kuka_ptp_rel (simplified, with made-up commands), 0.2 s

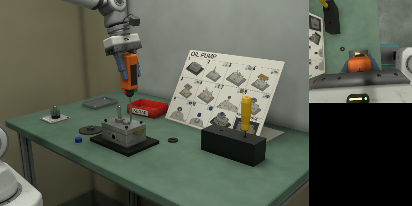R joints 1 3 104 -20 72 90, 492 -81 252, 3 -33 -94, -100 -9 0, 42. Torso joints 448. Camera -182 -963 491, 63 72 -29, 75 -66 -2

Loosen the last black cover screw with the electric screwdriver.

PTP_REL {A1 3.23, A2 3.61, A3 -4.43, A4 0.14, A5 -0.35, A6 -3.35}
GRIP(32.0)
